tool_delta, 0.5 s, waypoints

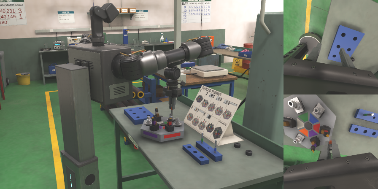R 171 530 1587, 0 100 0, 72 0 -69, 9. L -171 520 2037, 0 100 0, 91 0 41, 58. Base. Camera 751, -1 27 96, 100 2 0

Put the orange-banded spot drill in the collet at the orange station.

R497353479501500508491 L499500500
